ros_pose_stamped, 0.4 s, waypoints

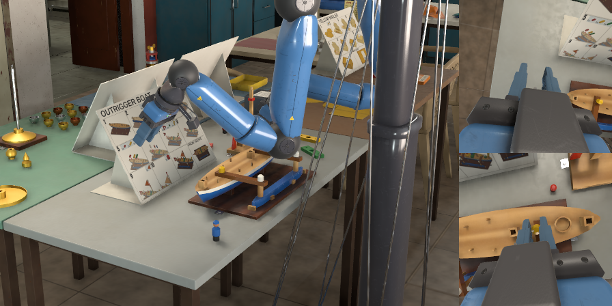R 349 -91 126, 50 0 -87, 0 -100 1, 17. L 410 420 263, 57 0 -82, 0 -100 -1, 30. Base. Camera -715 1894 901, 48 -81 -35, -86 -51 0
right_pose: {position: {x: 0.3495, y: -0.0911, z: 0.1264}, orientation: {x: 0.966, y: 0.003, z: 0.258, w: 0.002}}
right_gripper: {position: 0.0171}
left_pose: {position: {x: 0.4104, y: 0.4198, z: 0.2627}, orientation: {x: -0.954, y: 0.003, z: -0.300, w: 0.003}}
left_gripper: {position: 0.0301}
base: {forward: 0.0000, left: 0.0000, turn_left: 0.000}

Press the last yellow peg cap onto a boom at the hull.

right_pose: {position: {x: 0.3491, y: -0.0916, z: 0.1228}, orientation: {x: 0.966, y: 0.003, z: 0.258, w: 0.001}}
right_gripper: {position: 0.0079}
left_pose: {position: {x: 0.4104, y: 0.4197, z: 0.2628}, orientation: {x: -0.954, y: 0.003, z: -0.300, w: 0.003}}
base: {forward: 0.0001, left: 0.0002, turn_left: 0.000}
